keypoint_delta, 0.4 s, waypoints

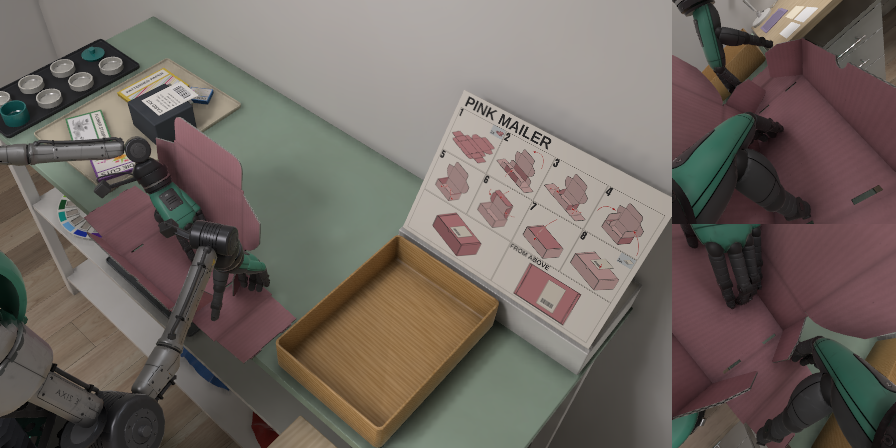R -198 1095 777, -13 94 -31, 39 34 86, 96, tips 15 -12 123, 21 106 124, 4 106 125, -12 107 122, -28 104 102. L -324 1132 939, 2 100 -1, -70 3 71, 96, tips 15 10 123, 21 -106 124, 4 -106 125, -13 -107 122, -28 -104 102. Base. Camera 1947, 0 75 66, 100 0 0

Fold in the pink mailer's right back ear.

R457502546533499487494500500t500499500i501498501m500500500r500500500l501500500 L498510500500497495486503509t501498500i500500500m501512502r500500500 B500500500
